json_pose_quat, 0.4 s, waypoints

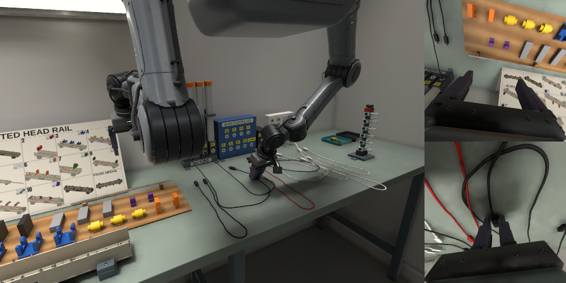R 241 -149 18, 43 3 -90, -8 100 0, 20. L 314 290 203, 25 0 -97, 0 100 0, 94. Base. Camera -411 326 428, 87 -39 -31, -42 -91 -5
{"right": {"position": [0.241, -0.149, 0.018], "rotation": [0.224, -0.039, 0.974, 0.008], "gripper": 0.020}, "left": {"position": [0.314, 0.290, 0.203], "rotation": [0.125, -0.001, 0.992, -0.002], "gripper": 0.094}, "base": [0.000, 0.000, 0.000]}

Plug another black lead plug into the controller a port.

{"right": {"position": [0.240, -0.148, 0.019], "gripper": 0.000}}
